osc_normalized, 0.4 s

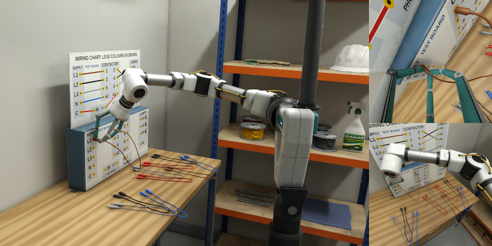R 766 -186 1072, 55 -13 -82, -80 19 -57, 11, tips 0 -25 200, 5 1 197, -5 1 197. Base. Camera 269 1229 1525, 10 -97 -24, -99 -11 5

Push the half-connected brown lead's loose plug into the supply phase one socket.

[-0.026, 0.003, -0.004, 0.000, 0.000, 0.000, 0.65, 0.000, 0.018, 0.003, 0.208, 0.208, 0.089, -0.205, 0.199, 0.086, 0.000, 0.000, 0.000]
